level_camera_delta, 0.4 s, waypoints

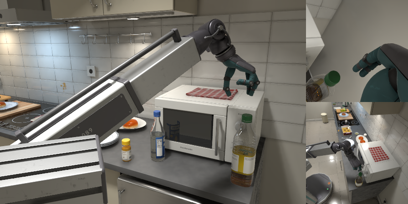R 294 196 813, 1 100 0, 100 -1 8, 59, tips 15 11 122, 24 85 123, 6 85 123, -9 31 79, -18 32 71. Camera 565, -1 27 96, 100 2 0

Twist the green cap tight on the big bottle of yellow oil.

done
